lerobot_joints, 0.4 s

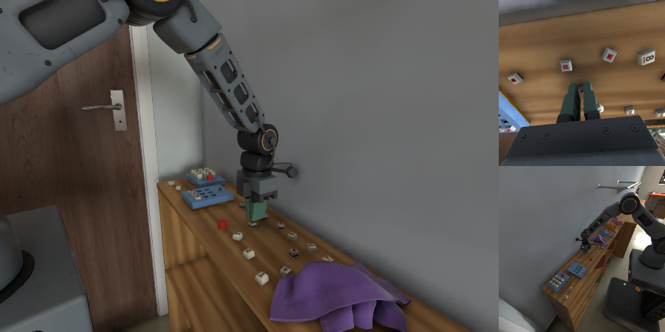R joints -3 46 95 0 39 7, 550 26 34, 1 0 -100, -8 -100 0, 9. Torso joints 464. Base. Camera 164 -386 318, 64 72 -28, 75 -66 2
{"j1.pos": -2.9, "j2.pos": 45.8, "j3.pos": 95.1, "j4.pos": 0.2, "j5.pos": 38.7, "j6.pos": 7.3, "grip.pos": 10, "t1.pos": 464.5, "forward.pos": 0.0, "left.pos": 0.0, "turn_left.pos": 0.0}

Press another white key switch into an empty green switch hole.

{"j1.pos": -2.9, "j2.pos": 47.5, "j3.pos": 94.5, "j4.pos": 0.2, "j5.pos": 37.7, "j6.pos": 7.7, "grip.pos": 10, "t1.pos": 464.5, "forward.pos": 0.0, "left.pos": 0.0, "turn_left.pos": 0.0}
